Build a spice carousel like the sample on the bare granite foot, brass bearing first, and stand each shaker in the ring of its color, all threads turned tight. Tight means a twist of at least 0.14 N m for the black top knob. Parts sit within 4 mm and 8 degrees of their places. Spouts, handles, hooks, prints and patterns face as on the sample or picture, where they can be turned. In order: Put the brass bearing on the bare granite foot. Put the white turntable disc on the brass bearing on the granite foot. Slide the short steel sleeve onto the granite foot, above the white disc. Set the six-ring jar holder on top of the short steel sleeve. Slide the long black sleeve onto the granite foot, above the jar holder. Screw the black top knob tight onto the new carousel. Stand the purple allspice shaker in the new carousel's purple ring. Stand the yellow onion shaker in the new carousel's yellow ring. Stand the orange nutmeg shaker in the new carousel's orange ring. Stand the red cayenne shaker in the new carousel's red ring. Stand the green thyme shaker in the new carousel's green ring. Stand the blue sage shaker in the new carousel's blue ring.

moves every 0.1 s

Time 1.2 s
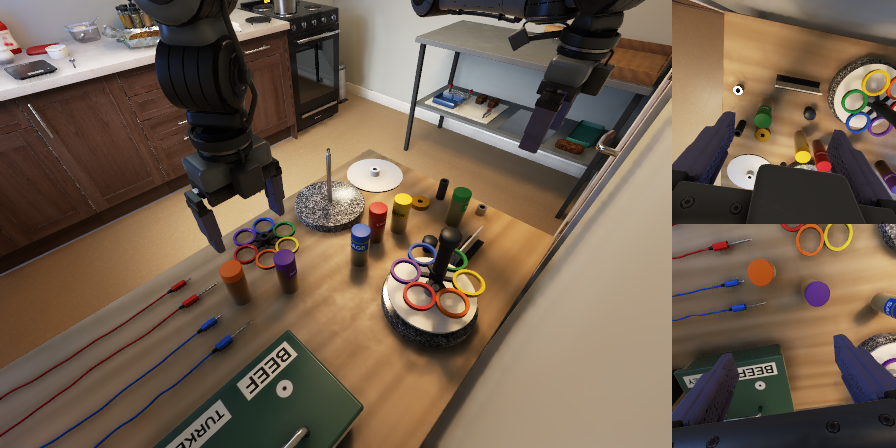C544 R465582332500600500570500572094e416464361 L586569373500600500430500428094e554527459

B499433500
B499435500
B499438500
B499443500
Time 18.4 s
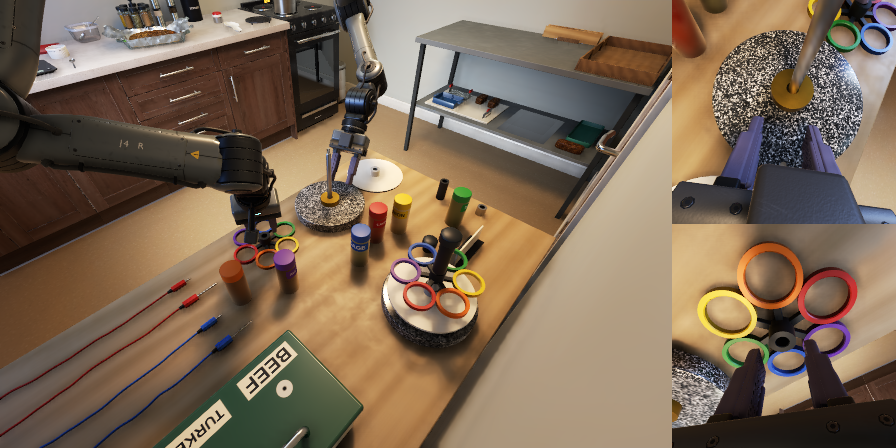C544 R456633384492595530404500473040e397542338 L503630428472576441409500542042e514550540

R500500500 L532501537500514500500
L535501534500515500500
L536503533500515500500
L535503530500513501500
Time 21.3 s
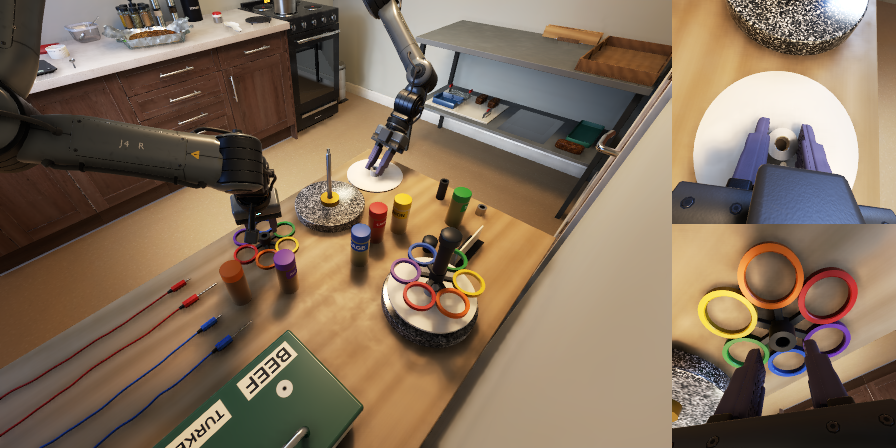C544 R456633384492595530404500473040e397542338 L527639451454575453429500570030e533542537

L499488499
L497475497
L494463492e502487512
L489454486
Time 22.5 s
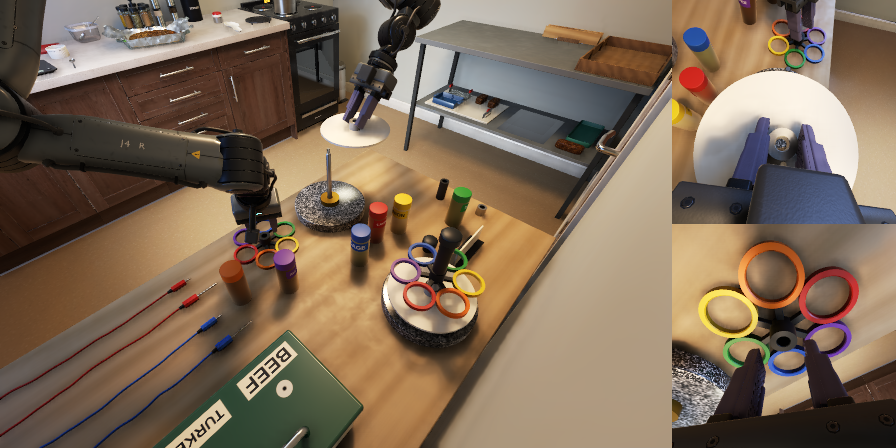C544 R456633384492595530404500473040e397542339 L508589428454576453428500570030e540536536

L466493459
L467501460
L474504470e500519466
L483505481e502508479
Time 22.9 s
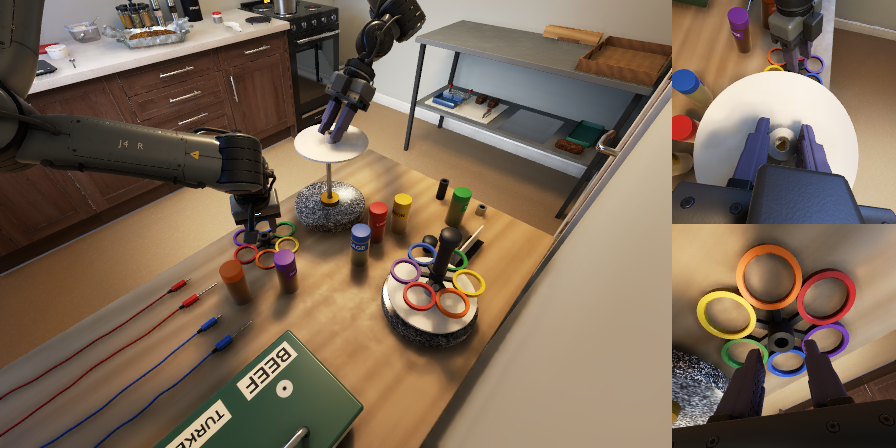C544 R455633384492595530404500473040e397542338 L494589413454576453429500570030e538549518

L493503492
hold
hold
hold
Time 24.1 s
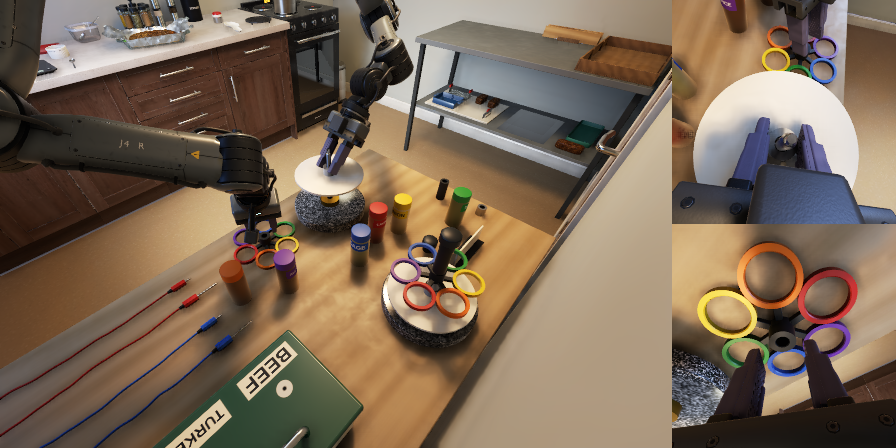C544 R455633384492595530404500473040e397542339 L493613412454575453429500570030e531554519

L501545500
L501543500
L501529500
L501514500500499500517
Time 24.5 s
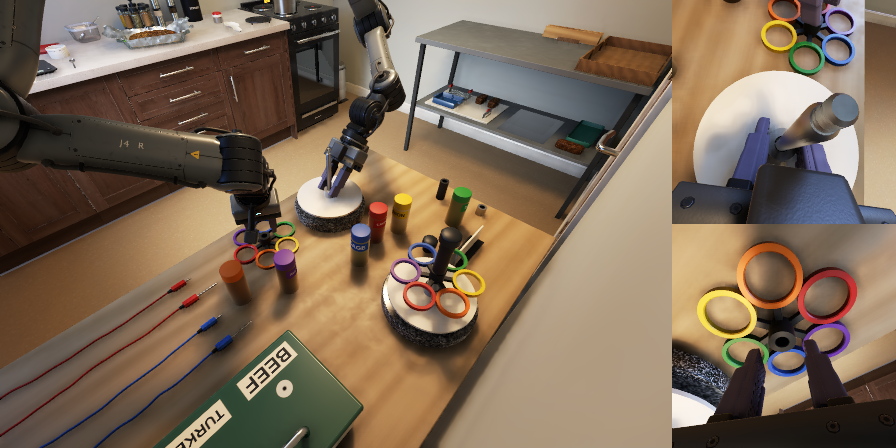C544 R455633384492595530404500473040e397542338 L493628412454575453429500570030e526557517

hold
L500501500
hold
hold
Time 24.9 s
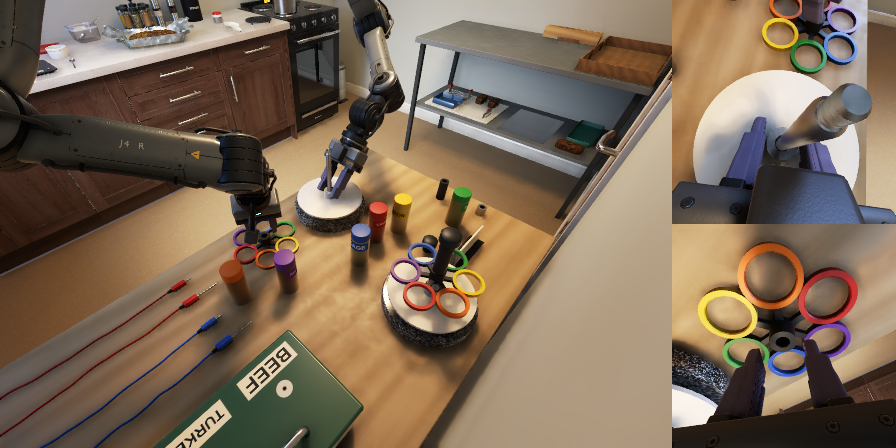C544 R456633384492595530404500473040e397542339 L493629412454575453428500569044e526557517

L500500500
hold
hold
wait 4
L507493505500498500500
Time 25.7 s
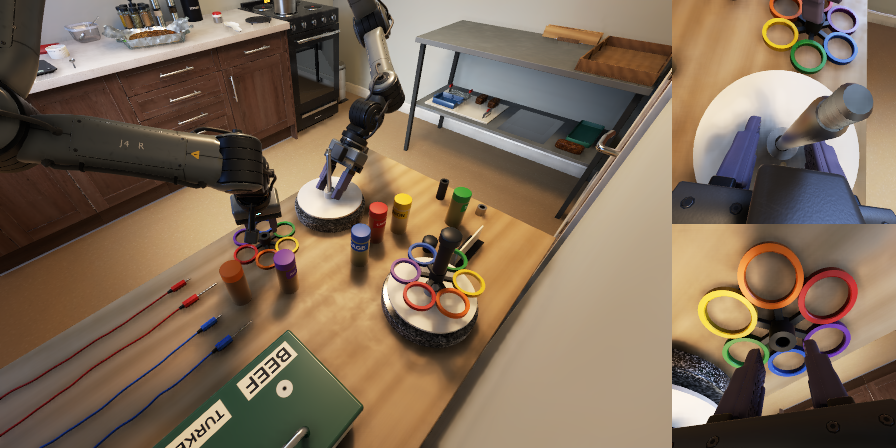C544 R456633384492595530404500473040e397542338 L493629412454575453428500569047e526557517

L516487511500495500490
L530489519500491500500
L540493523500488500500
L545495524500486500500
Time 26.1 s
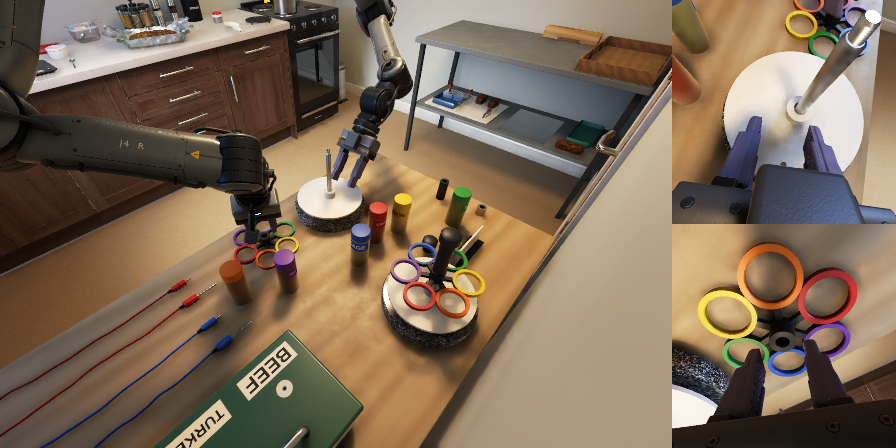C544 R455633384492595530404500473040e397542338 L506624419461575447420500560037e529551527

L547497522500486500500
L549498519500486500500
L551498515500485500500
L552498511500485500500
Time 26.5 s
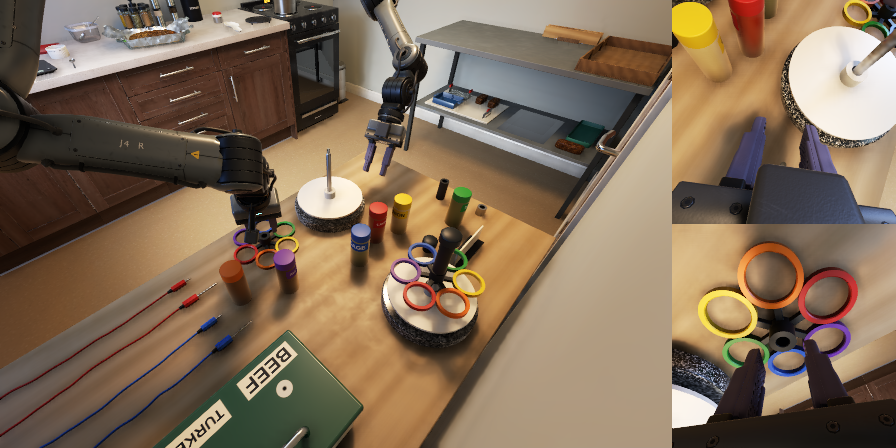C544 R456633384492595530404500473040e397542338 L527623427473575440409500541037e532542537

L553499507500486500500
L554498502500486499500
L553498498500486499500
L553499493500486500500
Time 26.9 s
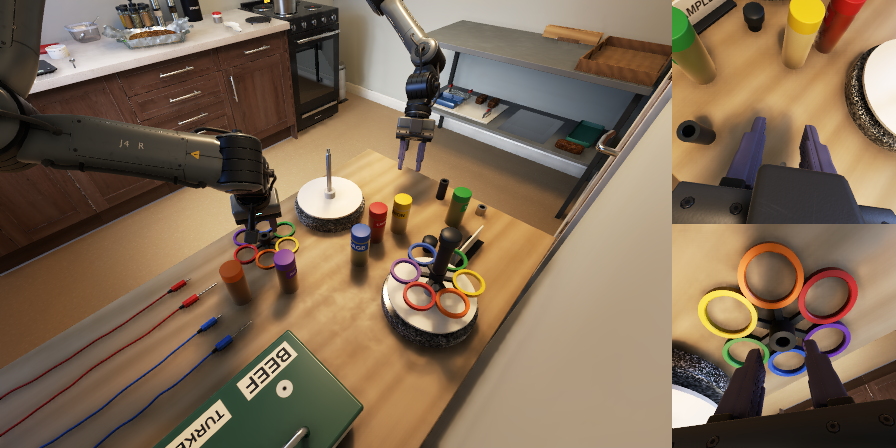C544 R456633384492595530404500473040e397542338 L551622428487576436402500520037e534540537

L553499488500486500500
L551500484500486500500
L549501481500486500500
L547504478500486500500
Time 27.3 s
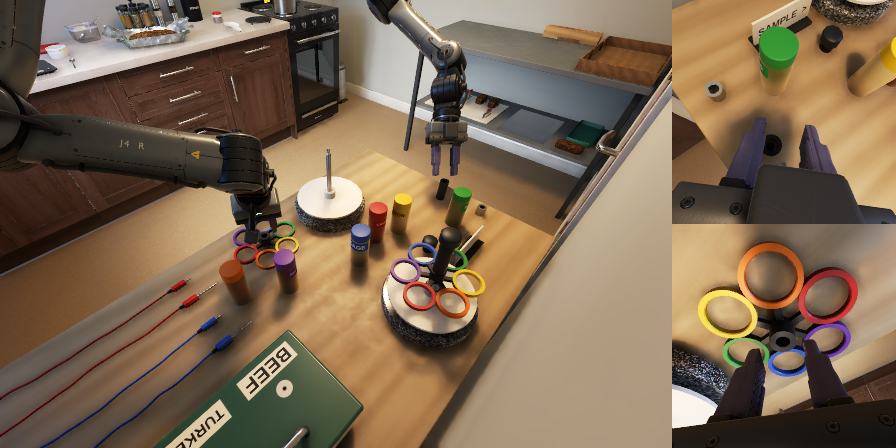C544 R456633384492595530404500473040e397542339 L574622421500575434400499499037e537545528

L546509475501486499500
L542515473501486499500
L538519474500487500500
L528518480500490500500
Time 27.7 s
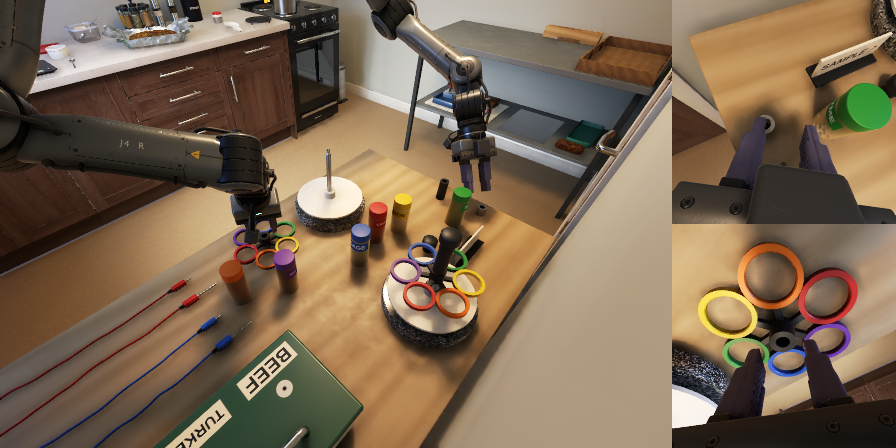C544 R456633384492595530404500473040e397542339 L590627411512576436402500481037e540551511

L517513487500494499500
L507507495
L502502499500499500500
hold
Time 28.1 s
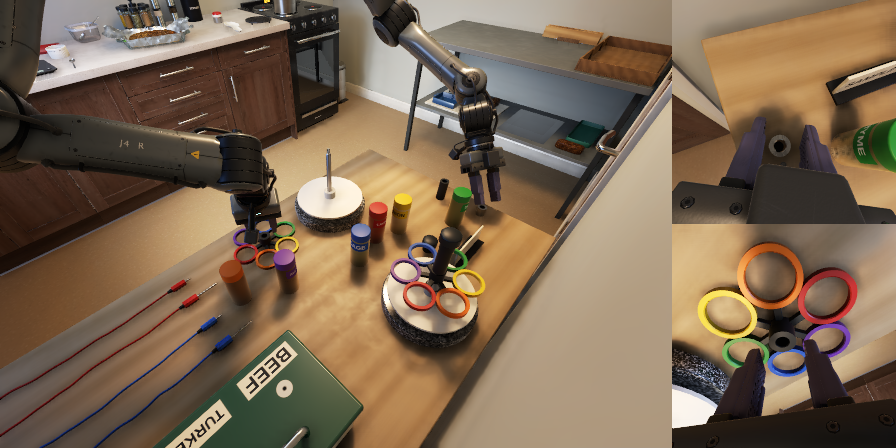C544 R456633384492595530404500473040e397542339 L597632406517575437404500473037e540552504

hold
L500510500
L500520500
L499519500
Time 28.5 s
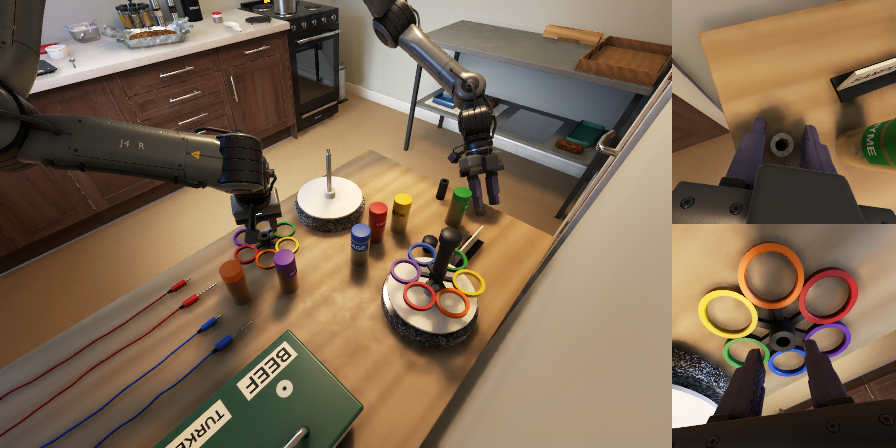C544 R456633384492595530404500473040e397542339 L597635406517576437404500473037e540553502

L499512500
hold
L500501500
L500500500500500500464
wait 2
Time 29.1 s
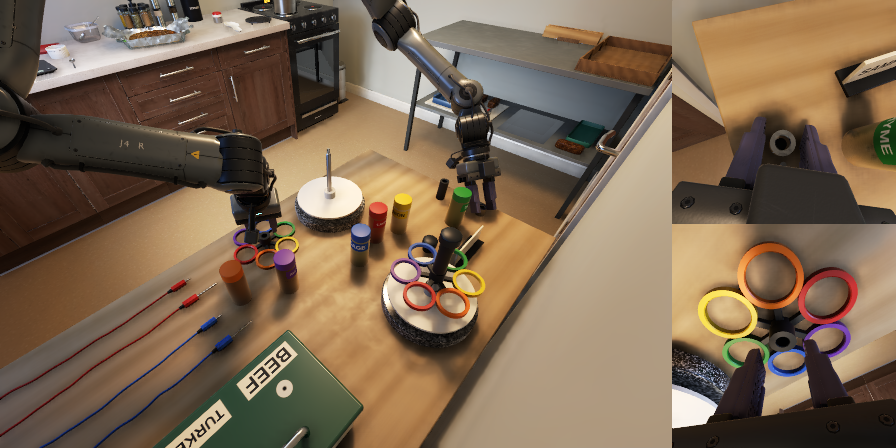C544 R456633384492595530404500473040e397542339 L597639406517575437404500473037e539554500

hold
hold
hold
hold
hold
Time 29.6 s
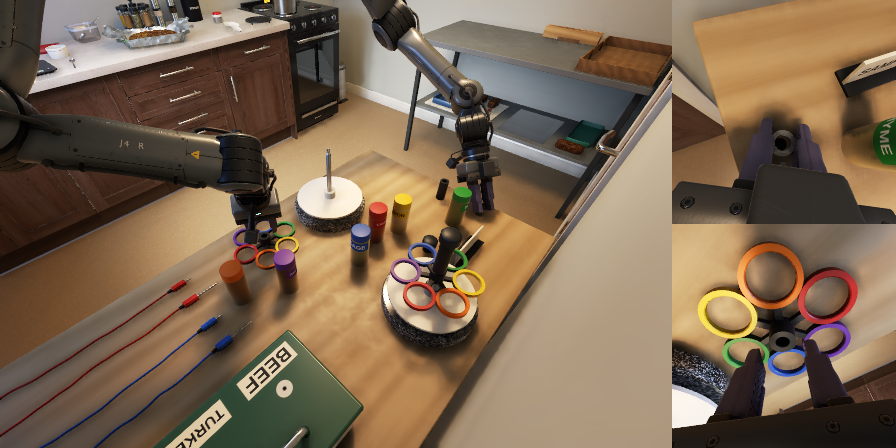C544 R456633384492595530404500473040e397542338 L597639406517575437404500473023e539554500

L499489500
L496475501500501500500
L488463505500504500500
L479457508500507500500
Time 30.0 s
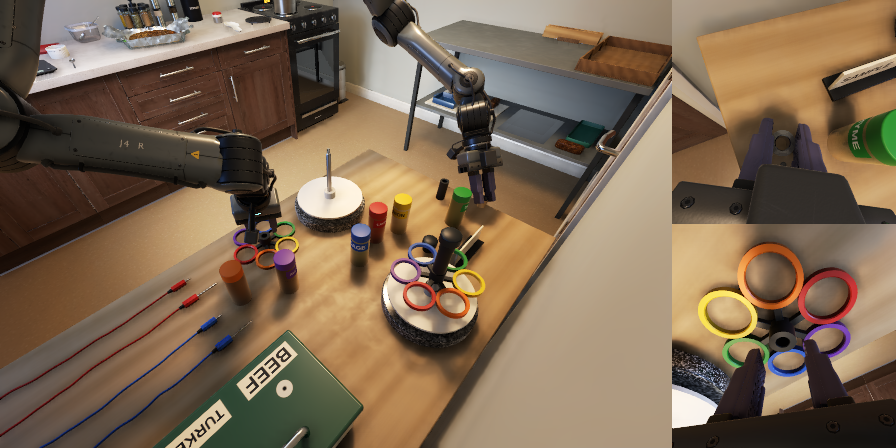C544 R456633384492595530404500473040e397542338 L594630407516576436403500475023e540552507

L469458510500509500500
L461463511500512500500
L454472513500514500500
L449479513500515501500
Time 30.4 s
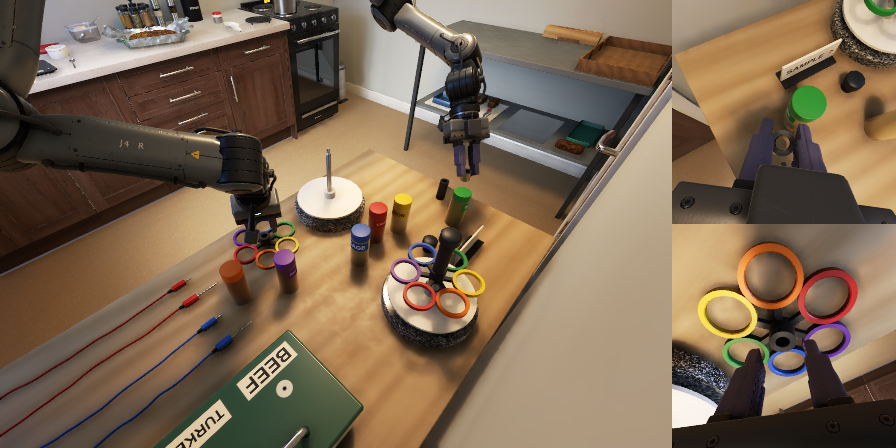C544 R456633384492595530404500473040e397542338 L578613412506576435400501492023e539546522

L446483511500516501500
L445484508499516500500
L445484506499516500500
L445485505500516501500
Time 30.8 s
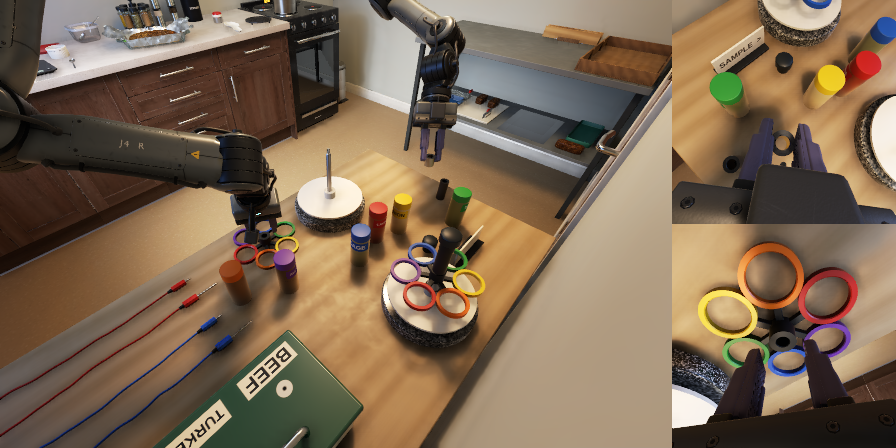C544 R455633384492595530404500473040e397542338 L554606417491575435401501515023e538541532

L445484503500516501500
L445484501500516500500
L445484498500516500500
L446484496500516501500
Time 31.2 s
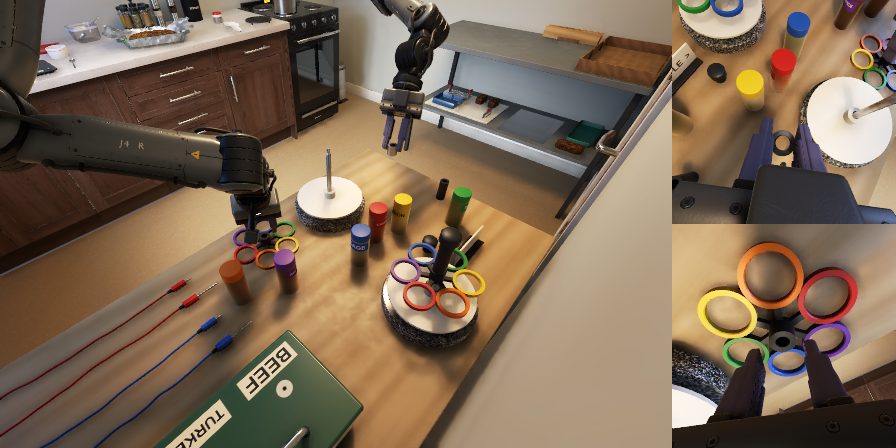C544 R455633384492595530404500473040e397542338 L530599418475576440408501539023e538540533

L446484494500516501500
L446484492500516500500
L447485490500516500500
L449487489500515500500
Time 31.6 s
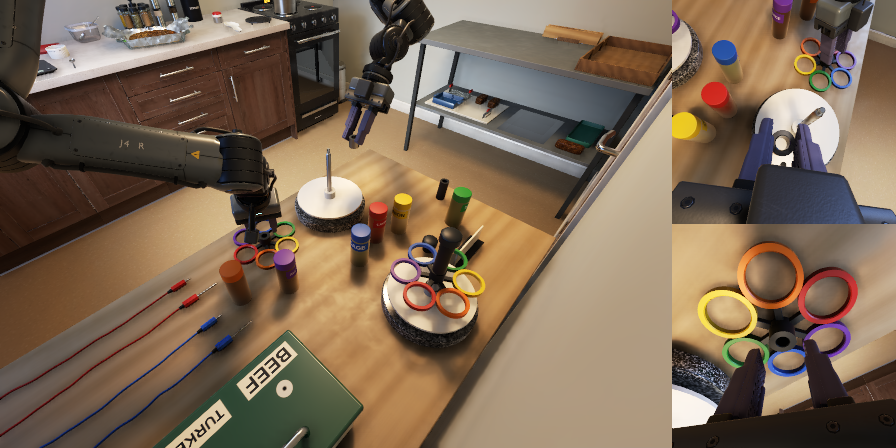C544 R455633384492595530404500473040e397542339 L509593416463576446418500557023e539545525

L460492490500512500500
L474497493500508501500
L488500497501504501500
hold
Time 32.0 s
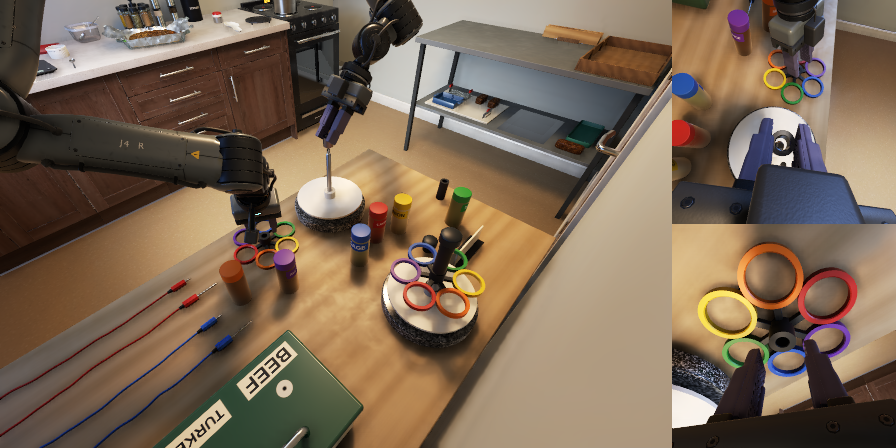C544 R455633384492595530404500473040e397542338 L493590412454576453428500570023e538550516

hold
hold
L500505500
L500510500
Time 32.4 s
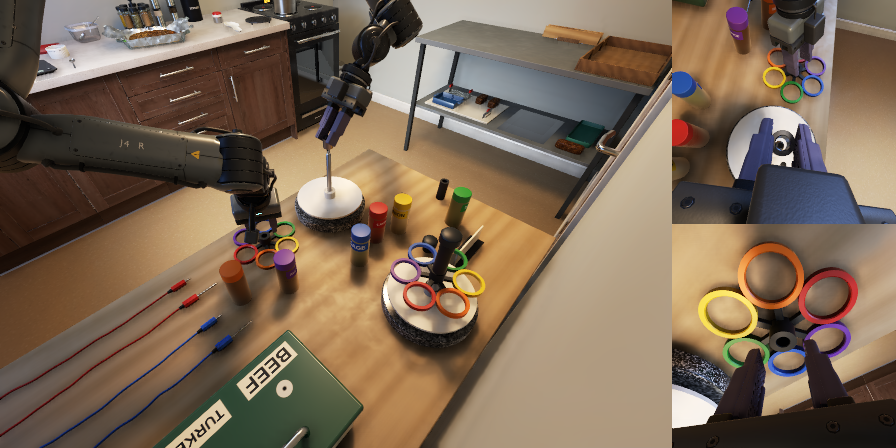C544 R456633384492595530404500473040e397542339 L493592412454576453428499570023e538550516

L500515500499500500500
L500519500
L500526500
L500534500
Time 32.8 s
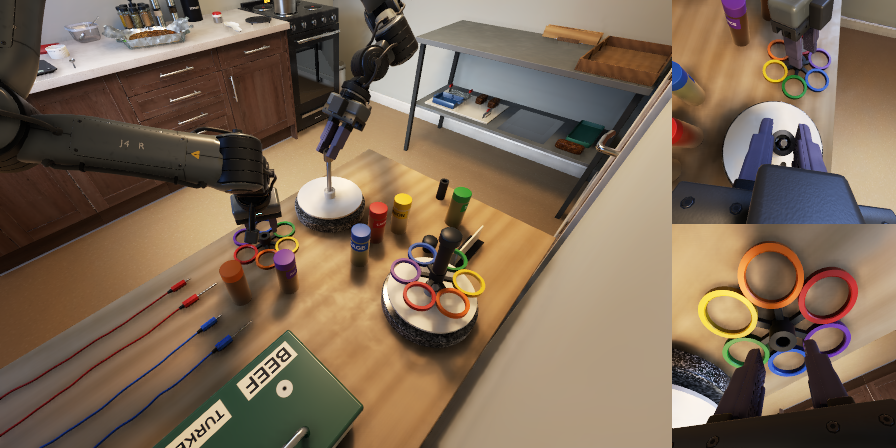C544 R456633384492595530404500473040e397542339 L493600412454575453428500570023e534552518

L500537500
R500501500 L500537500
R499507500 L500536500
R499512500 L500534500
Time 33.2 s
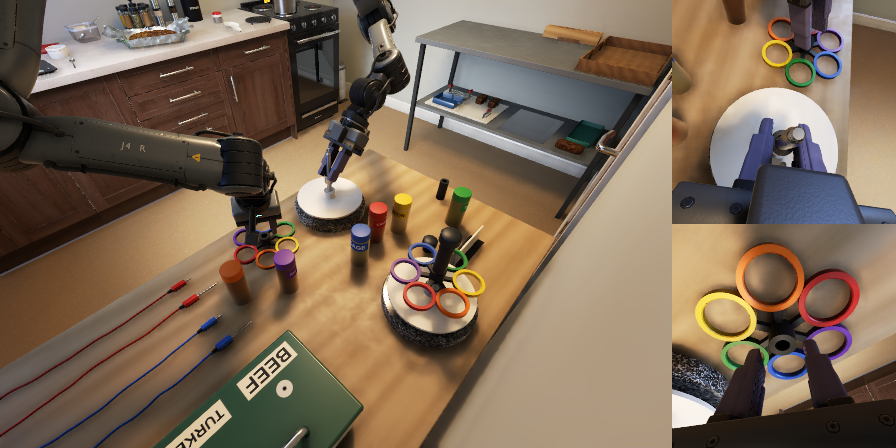C544 R455635384492595530404500473040e397543339 L493616412454575453428500570023e529555519

R499513500 L500524500
R500510500 L500512500
R501506500 L500504500
hold
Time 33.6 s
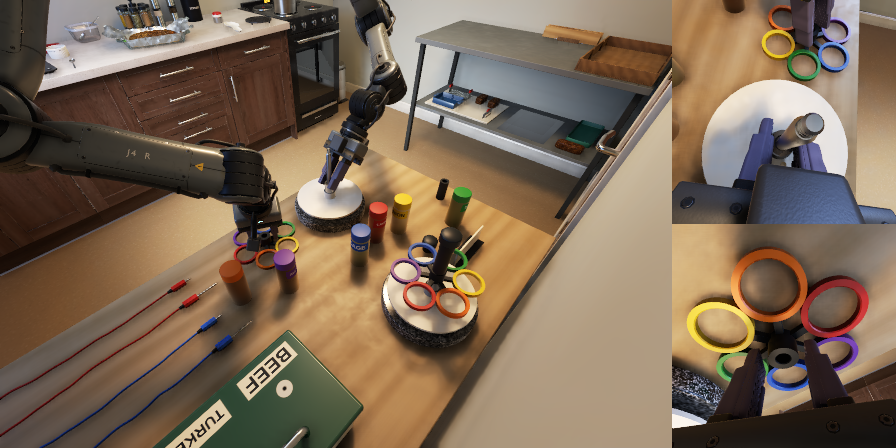C544 R455639384492595530404500473040e398544340 L493623412454575453428500570023e527556518

hold
R499500500500500500460 L500501500501500500519
hold
hold
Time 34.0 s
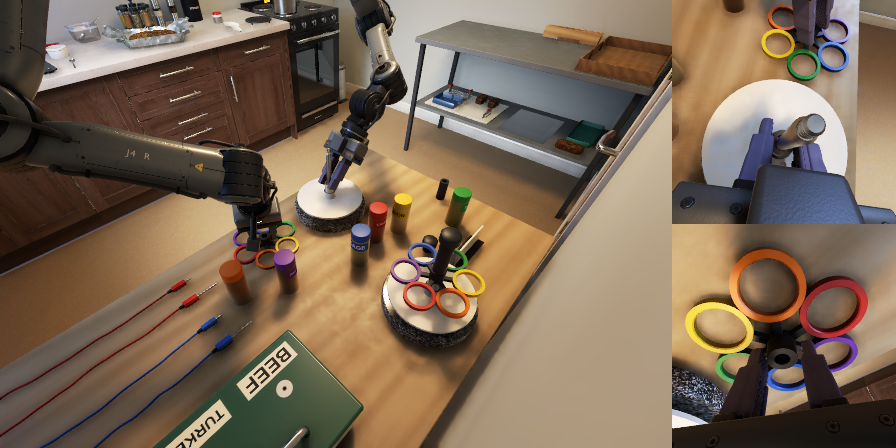C544 R455639385492595530404500473028e398544340 L493623412454575453428500570026e528556518

L500501500500500499500
hold
hold
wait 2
R502488501 L508496507501502500500
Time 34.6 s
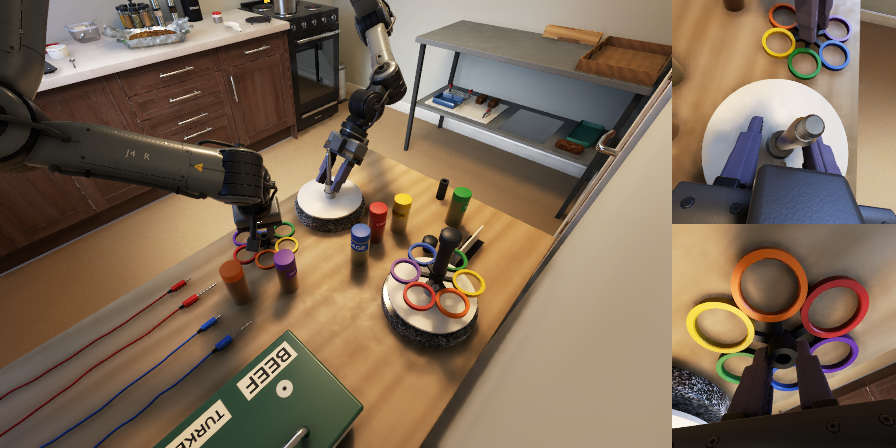C544 R455639384492595530404500473026e398544340 L493623412455576453428500570042e527556518

R504475502 L517492516502504499494
R510463506e511484485 L531494524502507497500
R513454511e523475479 L541498528503509496500
R517451513500499500500e532471479 L548500526504510496500
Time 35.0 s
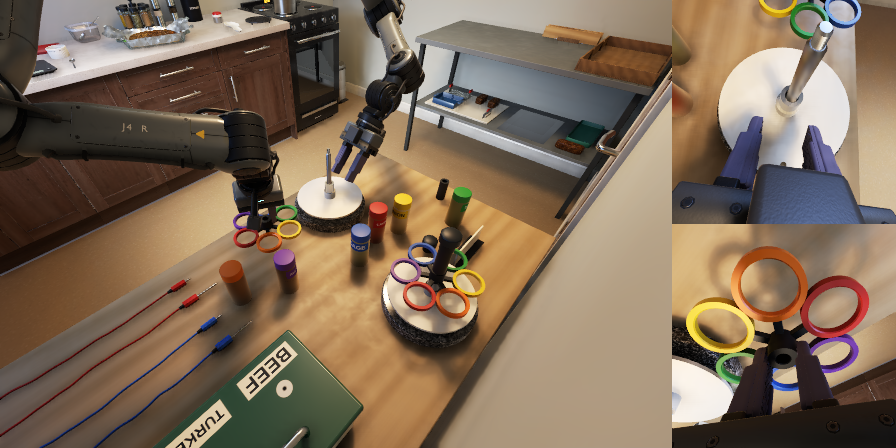C544 R459624387492595529404500473026e402538334 L506621422454579460435501576037e536550521

R519452515e538468481 L550501521504510496500
R520453517e541465484 L552502515503510496500
R520452517e542462488 L554503511503510496500
R521453517e543457491 L554503506503510496500
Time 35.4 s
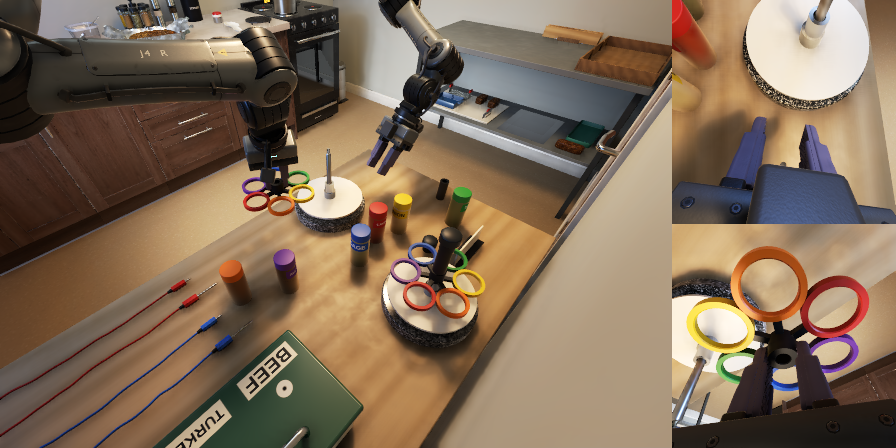C544 R467603394492595529404501473026e419522327 L529622429453583471448500585036e546543517

R523456518e546454496 L554502502503510495500e529481472
R529468524e551460506 L554502498503510495500e533474468
R536481530501499500500e554469516 L556502497503510495500e530474464
R540493533e553480525 L554502495503510495500e525475459
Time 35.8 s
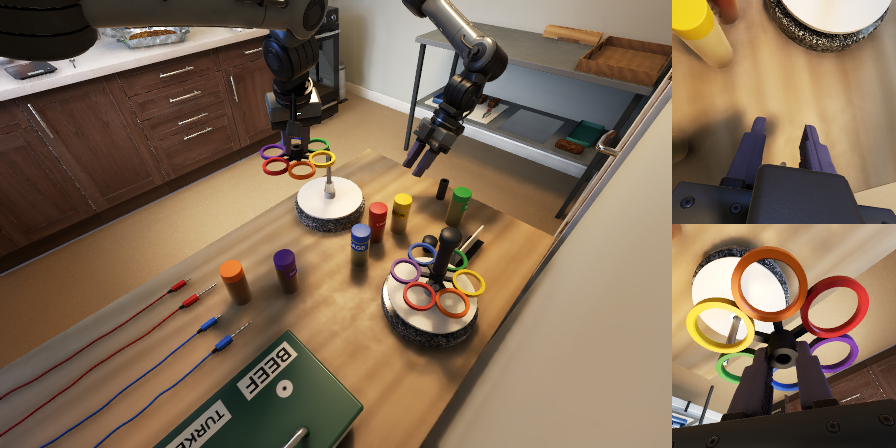C544 R480588404492595529404500472026e442505329 L553623428455587481462500592036e558534503

R539501531500499500500e545494529 L552503492502510495500e519476456
R531504525e531503525 L541503493501507495500e514480463
R520505517e518504517 L527503495501504496500e508486474
R509503508 L512503498501502498500
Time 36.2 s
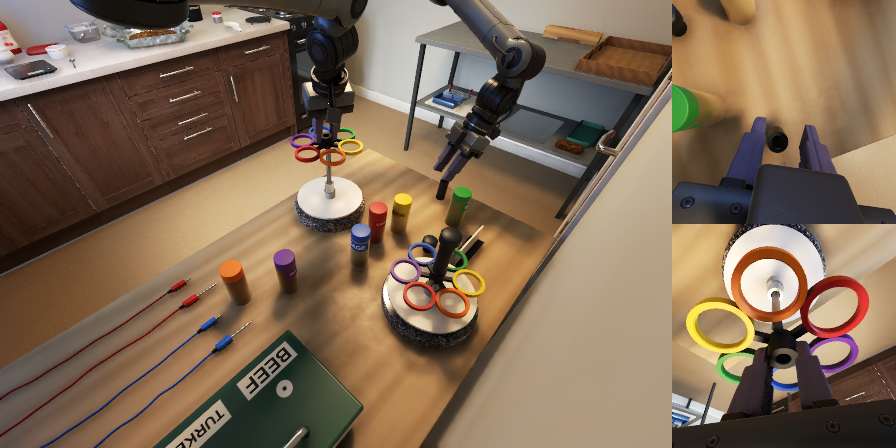C544 R494590415491595529404500471026e457504339 L571624425459590488472500596036e564525486

L503501499
hold
hold
hold
hold
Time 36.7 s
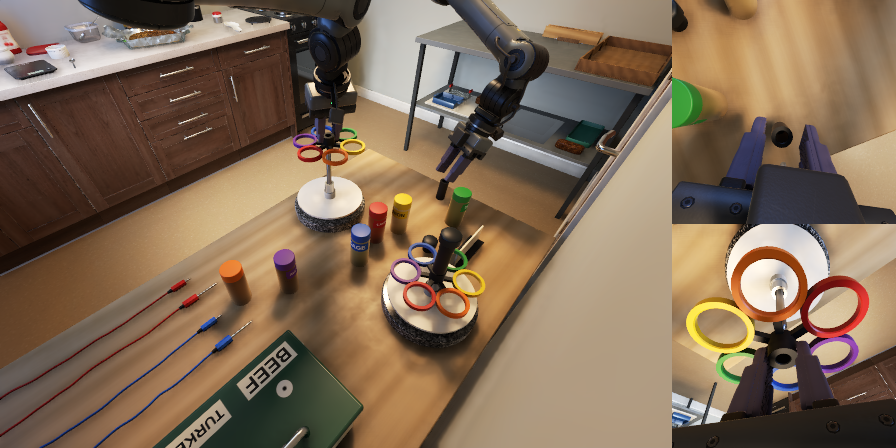C544 R495590416491595529404500471026e457504339 L571624425460591488473500596036e564525485

L500501500
hold
L500501500
hold
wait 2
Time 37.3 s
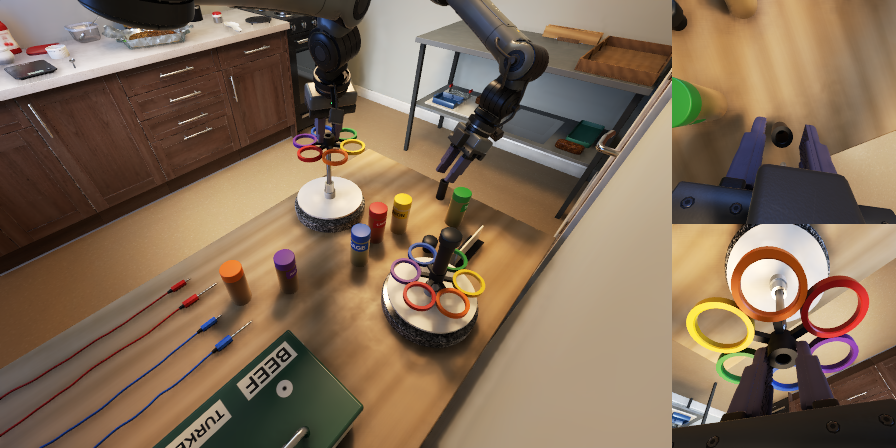C544 R495590416491595529404500471026e457504339 L572625425460591488472500596036e564525485

R500505500
R499510500
R499515500
R500519499
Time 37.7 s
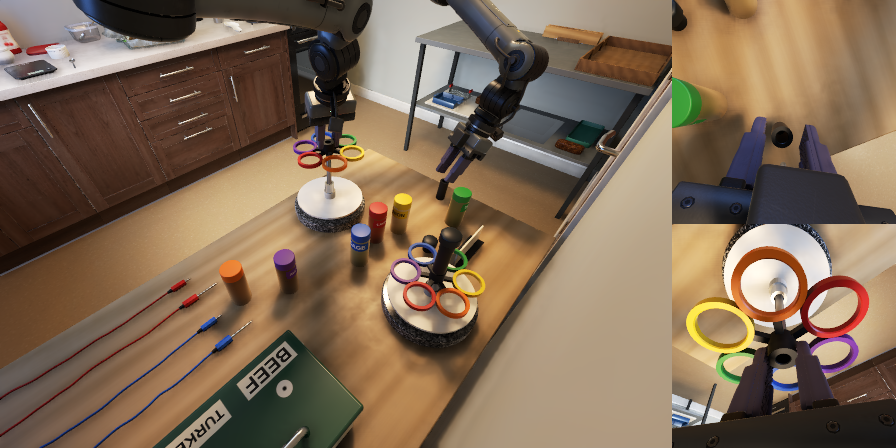C544 R495595415491595529404500471026e457507340 L572625425460591488473500596036e564525485

R500528500
R500537500 L500502500
R500541500 L499511501
R500540499 L498521500
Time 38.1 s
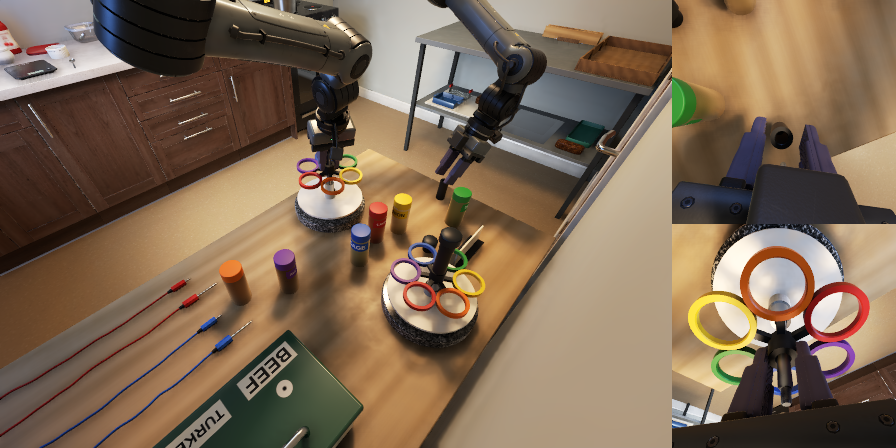C544 R494611416491595530404500471025e457515343 L571628425460591489472500596036e563526484

R500527499 L498520499
R500513499 L500512499
R500505499 L501505500
hold
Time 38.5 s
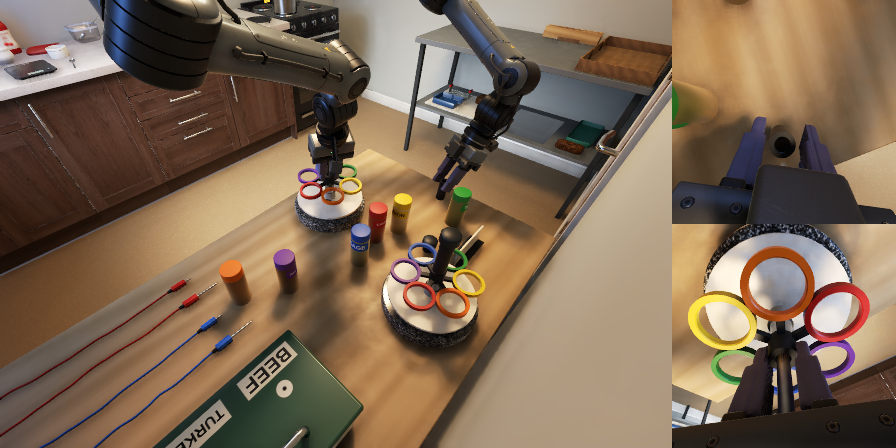C544 R495617416491595530404500471025e456519345 L571633425460591489473500596036e562529481

hold
R500501499500500500515 L500500500500500500464
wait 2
L500500499
hold
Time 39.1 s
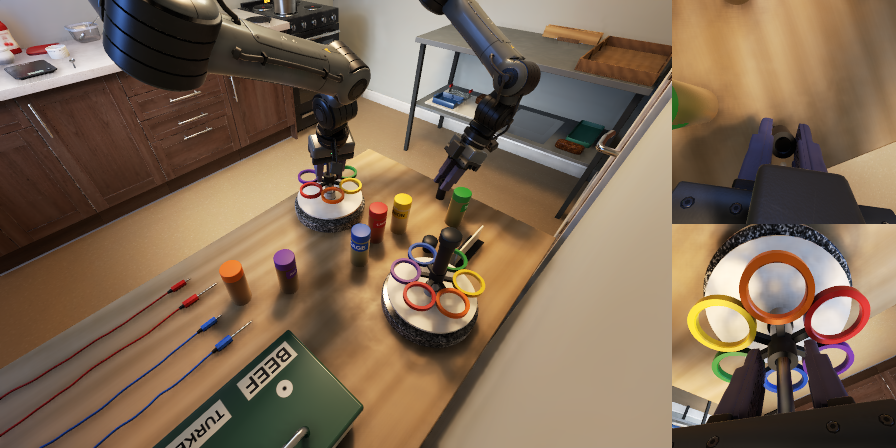C544 R494617415491595530404500471040e456519345 L571633425460591488473500596024e562529481

hold
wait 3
R500499501
R500499502500500500460
hold
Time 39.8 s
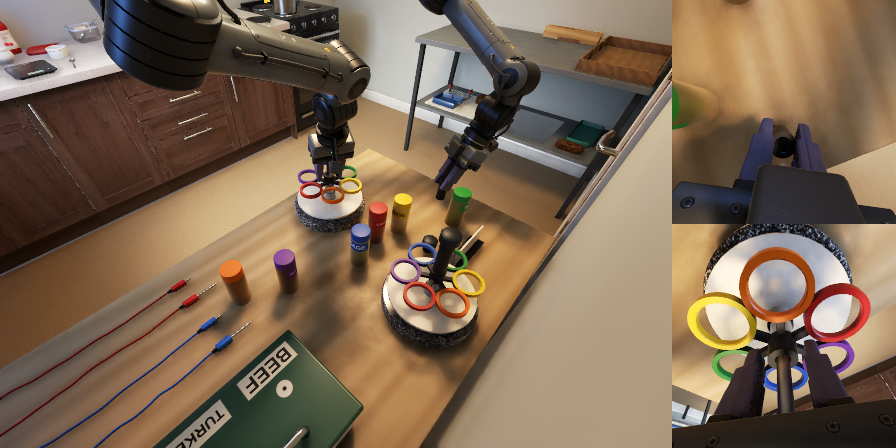C544 R495617416491595530404500471040e456519345 L571633425460591489473500596023e562529481

hold
R500499500
hold
hold
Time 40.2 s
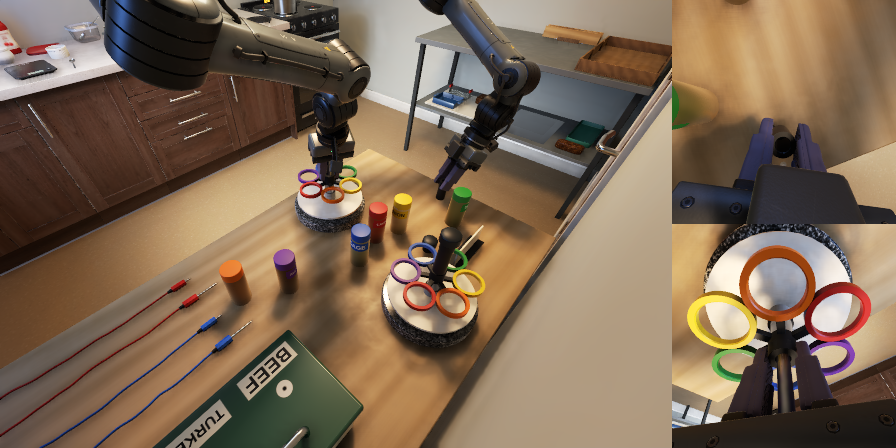C544 R495616416491595530404500471025e456519345 L571633425460591489473500596023e562529481

R500500500500499500500
R500500500500494500500
R500500500500490500515
R500500500500493500500
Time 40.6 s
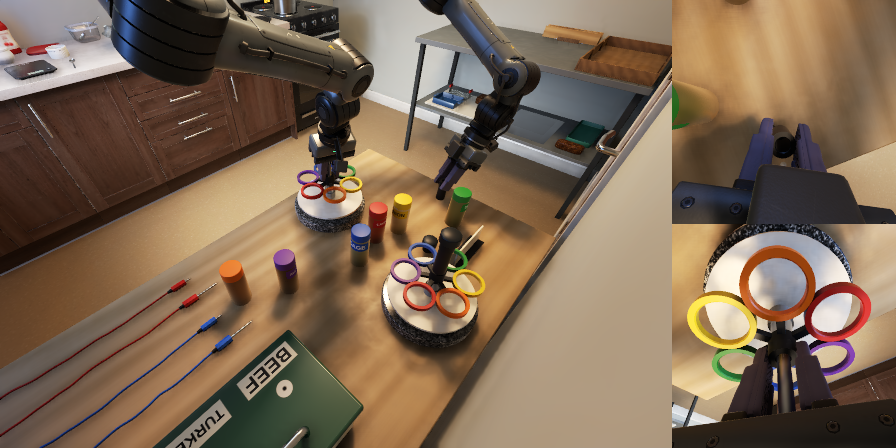C544 R494616416488595529407500462025e458519346 L571633425460591489473500596023e562529481

R500500500500497500500
hold
hold
hold
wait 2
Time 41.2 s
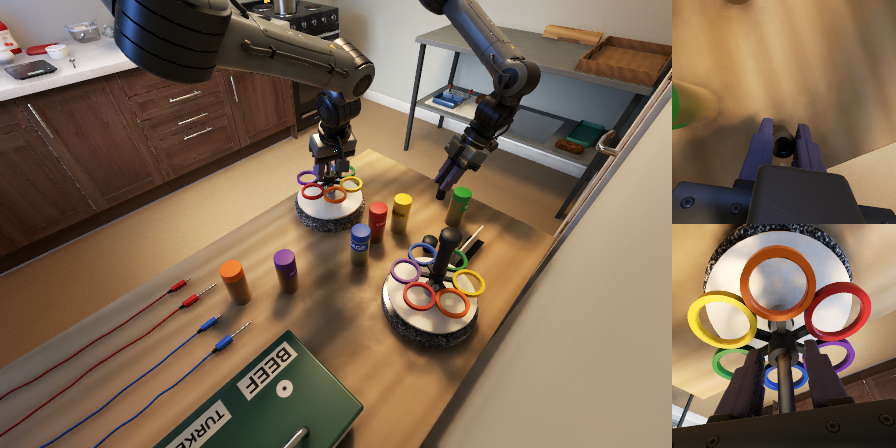C544 R494616416488595529408500461040e459518347 L571633425460591489473500596023e562529481

R503493491499499499500 L497488500
R505487479497497499514e500483491 L492476499
R503488464496494498500e497478486 L480469496
R498493452495492497500 L466467494e506489528
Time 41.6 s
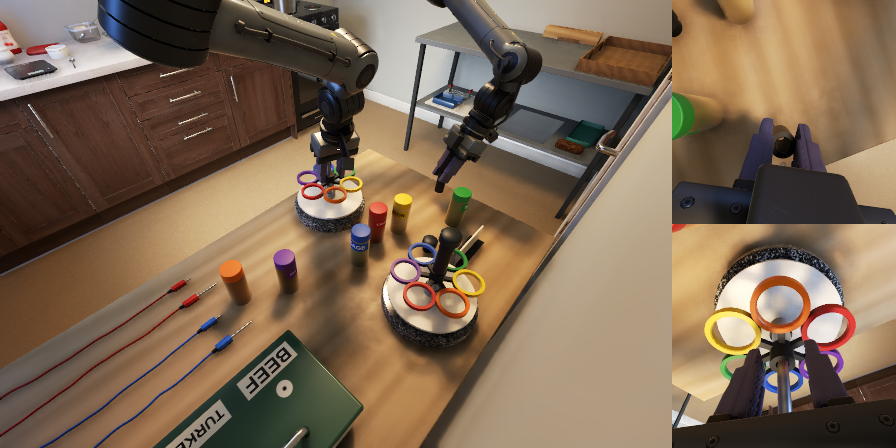C544 R496612407489596524410501456047e458512343 L567624424460591489472500596023e564526488

R491498445494491497500 L456468493e506487524
R488500446493491497500 L453469493
R484502448494491496500 L452471492
R480503449494491496500 L452472492
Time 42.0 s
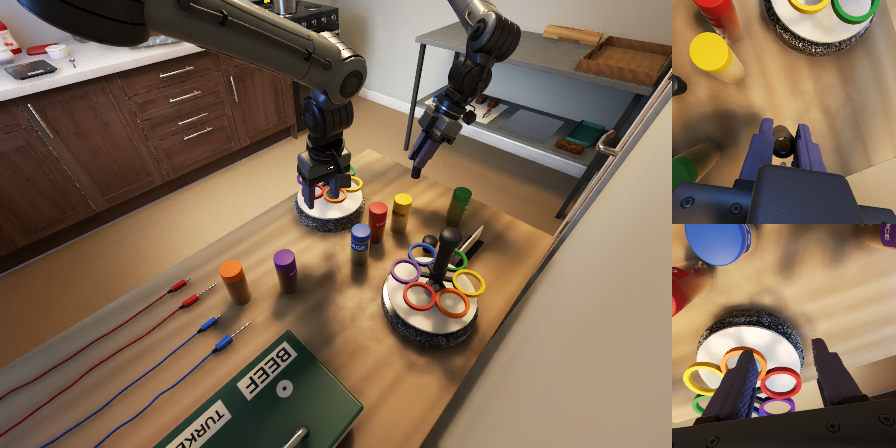C544 R490612384491599514417501444054e449505333 L547610421460591488472500596023e565522497

R479502449494491496500 L452472492
R478502450494491496500 L453471492e503494497
R477503451494492495500 L453471492e505491492
R477503454495492495500 L453471492e504494487
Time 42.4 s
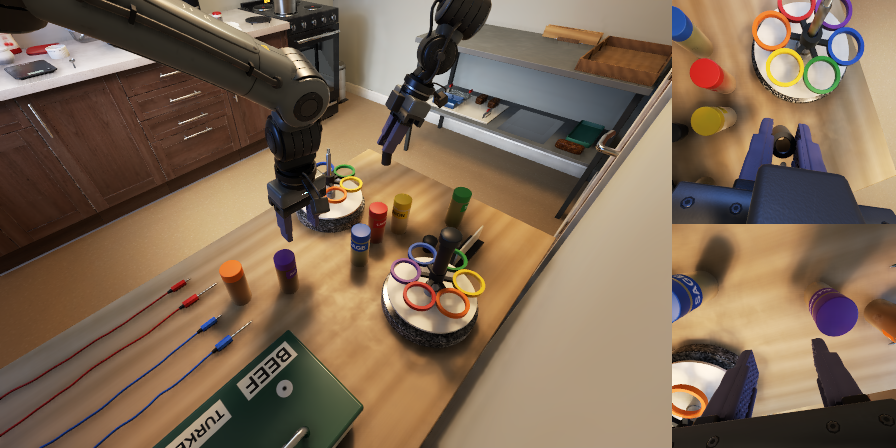C544 R480613362497600504425500434054e434500324 L526598418460591488472500596023e566520496

R481503465496493497500 L453472492e505491482
R488503478498496498500 L453472492e507486476
R496502489499498499500 L453474492e505488471
L453479493e500497469
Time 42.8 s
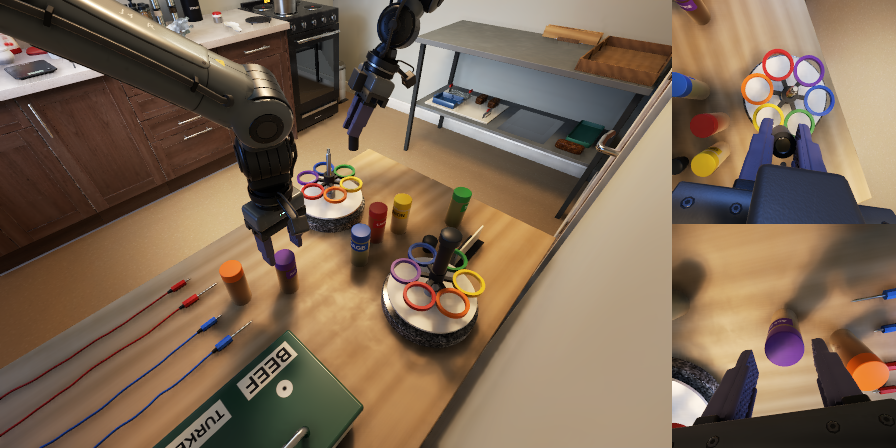C544 R474615351500600500430500428054e425498321 L505585415460591488472500596023e568515486

R500500500 L463490494e497504474
L475501496
L488503498
hold
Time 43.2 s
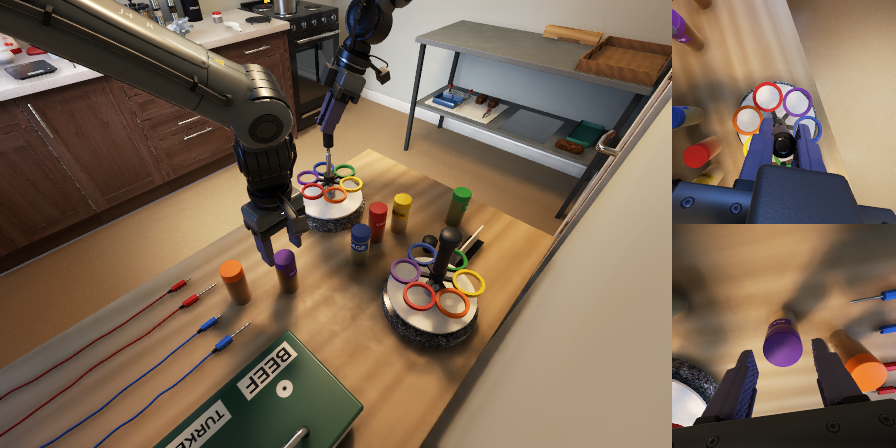C544 R474615350500600500430500428054e425498321 L493584414460591489472500596023e567517478

L500500500
hold
L500501500
L500505500
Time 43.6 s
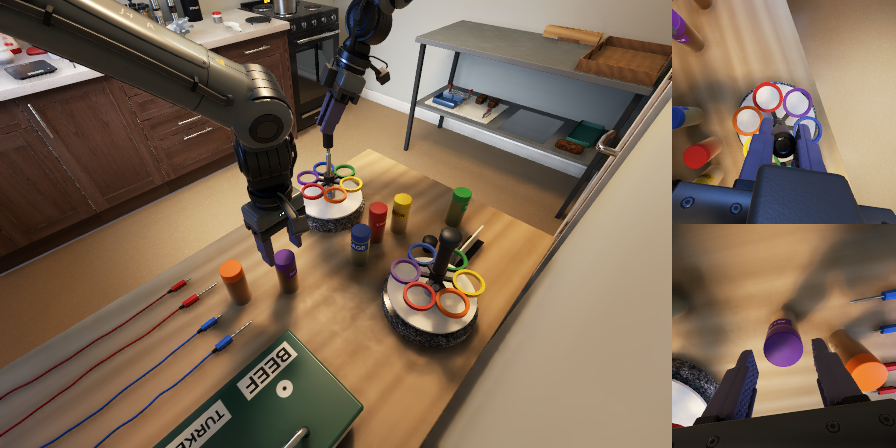C544 R474615351500600500430500428054e425498321 L493584414460591489473500596023e567518478

L500510501
L500514501
L501520500
L500534500
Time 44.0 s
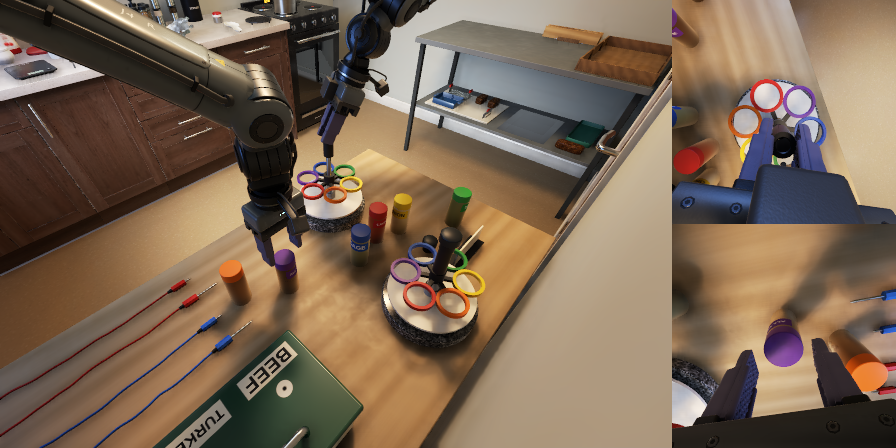C544 R474615351500600500430500428054e425498321 L493592414459591489473500596023e566521479

L499544500
L499534500
L500516500500500500517
L501505500
